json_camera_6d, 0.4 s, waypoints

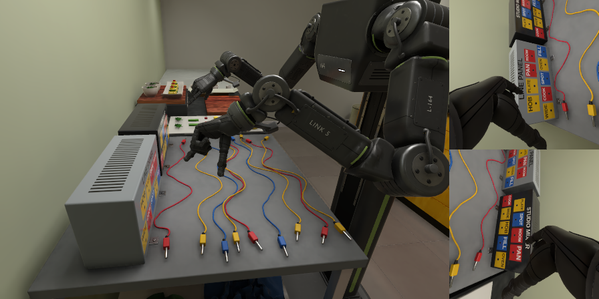R -111 -203 1000, -47 57 67, -62 33 -71, 60, tips 13 -11 103, 13 87 104, 5 36 62, -9 34 56, -18 32 50. L -47 31 520, -37 93 -5, 79 29 -55, 60, tips 13 11 103, 13 -88 104, 6 -37 62, -8 -34 55, -18 -33 50. Base. Camera 460, 2 -90 -44
{"right": {"position": [-0.111, -0.203, 1.000], "rotation": [0.634, 0.748, -0.197, -0.616, 0.334, -0.713], "gripper": 0.060, "thumb": [0.013, -0.011, 0.103], "index": [0.013, 0.087, 0.104], "middle": [0.005, 0.036, 0.062], "ring": [-0.009, 0.034, 0.056], "little": [-0.018, 0.032, 0.050]}, "left": {"position": [-0.047, 0.031, 0.520], "rotation": [0.491, 0.244, 0.836, 0.786, 0.289, -0.546], "gripper": 0.060, "thumb": [0.013, 0.011, 0.103], "index": [0.013, -0.088, 0.104], "middle": [0.006, -0.037, 0.062], "ring": [-0.008, -0.034, 0.055], "little": [-0.018, -0.033, 0.050]}, "base": [0.000, 0.000, 0.000]}

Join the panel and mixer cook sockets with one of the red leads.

{"right": {"position": [-0.126, -0.175, 1.015], "rotation": [0.511, 0.803, -0.308, -0.758, 0.252, -0.601], "gripper": 0.036, "thumb": [0.013, 0.008, 0.104], "index": [0.013, 0.071, 0.105], "middle": [0.005, 0.037, 0.062], "ring": [-0.009, 0.034, 0.056], "little": [-0.018, 0.032, 0.050]}, "left": {"position": [-0.062, 0.060, 0.528], "rotation": [0.375, 0.212, 0.902, 0.874, 0.245, -0.421], "gripper": 0.036, "thumb": [0.013, -0.008, 0.104], "index": [0.013, -0.071, 0.105], "middle": [0.006, -0.037, 0.062], "ring": [-0.008, -0.034, 0.056], "little": [-0.017, -0.033, 0.050]}, "base": [0.000, 0.000, 0.000]}
